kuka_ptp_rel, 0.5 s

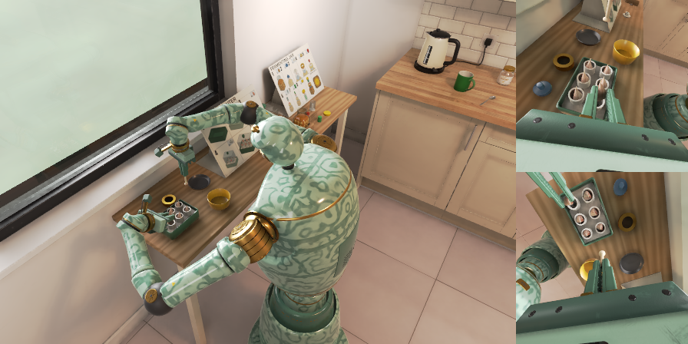R joints 115 5 -92 70 -115 113 132, 547 13 1011, 1 1 -100, 97 -24 1, 4. L joints 58 50 -47 97 -92 78 98, 524 154 901, 3 -82 -57, -100 -4 -1, 16. Torso joints 247. Base. Camera -282 815 1983, 39 -64 -66, -85 -52 0

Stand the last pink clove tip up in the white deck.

R: GRIP(0.2)
L: PTP_REL {A1 -2.46, A2 -0.93, A3 -0.66, A4 -1.49, A5 -0.30, A6 -2.34, A7 -1.54}
L: GRIP(10.3)
